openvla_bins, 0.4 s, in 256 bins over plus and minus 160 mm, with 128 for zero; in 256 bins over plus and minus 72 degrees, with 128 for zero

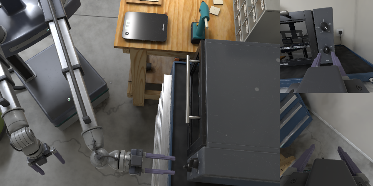R -367 309 1039, 17 64 75, -87 46 -20, 80. L 105 242 826, 100 8 -3, -9 92 -39, 34. Camera 1918, 1 -40 -92

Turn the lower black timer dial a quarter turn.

128 128 128 128 128 128 255 141 129 128 128 128 128 108
